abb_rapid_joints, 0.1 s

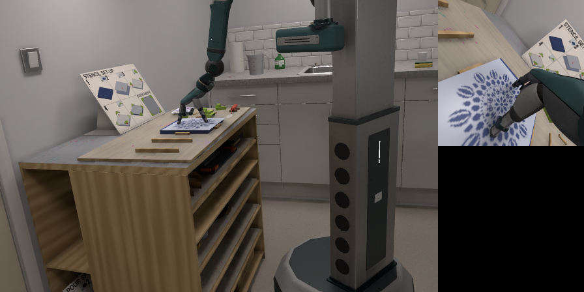R joints -42 64 105 -25 -2, 449 375 891, 1 -2 -100, 72 69 -1, 69, tips 15 -11 123, 15 104 124, 7 43 74. Torso joints 842. Base. Camera -869 1216 1227, 77 -57 -28, -61 -79 -9
MoveAbsJ [-42.4,64.0,104.6,-25.2,-1.9], vmax, fine, tool0;
g_MoveTo 69.2;
Set_thumb [14.9,-10.7,123.5];
Set_index [15.1,103.8,124.3];
Set_middle [6.6,43.1,74.3];
Set_torso [841.6];
Set_base [0.0,0.0,0.0];

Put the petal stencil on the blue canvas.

MoveAbsJ [-42.0,64.1,104.5,-25.2,-3.9], vmax, fine, tool0;
g_MoveTo 70.5;
Set_thumb [14.5,-11.0,123.7];
Set_index [15.1,105.8,123.7];
Set_middle [6.6,43.1,74.5];
Set_base [-0.1,0.0,0.0];
